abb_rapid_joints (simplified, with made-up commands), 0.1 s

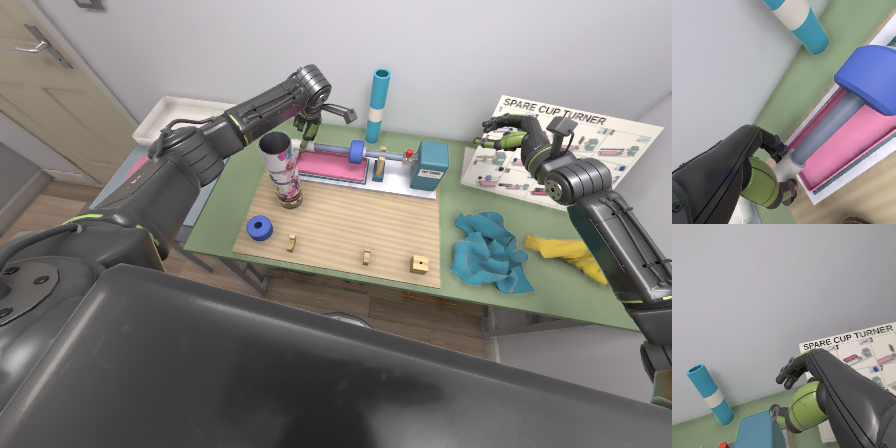R joints 33 48 -36 99 36 -30 81, 616 -210 991, 44 71 -55, 89 -41 19, 29, tips 15 25 125, 24 68 126, 6 69 125, -10 41 66, -21 39 59. L joints 63 24 -64 63 38 -84 29, 602 244 860, -33 31 -89, -94 -7 32, 23, tips 15 -28 124, 24 -64 126, 7 -67 125, -10 -43 56, -22 -42 51. Torso joints 449. Base. Head 14 62. Camera 87 16 1399, 46 12 -88, 25 -97 0
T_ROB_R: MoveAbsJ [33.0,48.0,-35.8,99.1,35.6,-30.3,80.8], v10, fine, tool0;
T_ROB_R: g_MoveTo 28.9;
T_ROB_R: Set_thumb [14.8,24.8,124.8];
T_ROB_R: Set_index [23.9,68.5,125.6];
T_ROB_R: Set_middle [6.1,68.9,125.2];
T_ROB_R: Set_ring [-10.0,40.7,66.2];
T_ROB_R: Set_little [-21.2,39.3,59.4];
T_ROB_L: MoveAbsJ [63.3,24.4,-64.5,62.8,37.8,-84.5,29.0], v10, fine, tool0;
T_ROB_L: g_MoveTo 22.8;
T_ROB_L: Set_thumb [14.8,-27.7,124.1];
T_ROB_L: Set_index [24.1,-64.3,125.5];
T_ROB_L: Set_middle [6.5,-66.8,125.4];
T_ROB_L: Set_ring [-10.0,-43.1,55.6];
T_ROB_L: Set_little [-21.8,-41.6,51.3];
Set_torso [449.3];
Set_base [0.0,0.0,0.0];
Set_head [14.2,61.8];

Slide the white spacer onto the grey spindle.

T_ROB_R: MoveAbsJ [33.1,48.1,-35.8,99.1,35.7,-30.4,80.8], v10, fine, tool0;
T_ROB_R: Set_thumb [14.6,24.9,124.8];
T_ROB_R: Set_middle [6.1,69.3,124.8];
T_ROB_R: Set_little [-20.9,39.3,59.6];
T_ROB_L: MoveAbsJ [65.0,20.3,-67.1,60.5,38.0,-85.6,32.1], v200, fine, tool0;
T_ROB_L: g_MoveTo 8.3;
T_ROB_L: Set_thumb [16.8,-38.7,121.1];
T_ROB_L: Set_index [22.1,-57.3,123.5];
T_ROB_L: Set_middle [6.5,-59.8,122.4];
T_ROB_L: Set_ring [-10.1,-43.5,55.3];
T_ROB_L: Set_little [-21.4,-41.5,51.3];
Set_base [0.1,0.0,0.0];
Set_head [14.2,61.6];
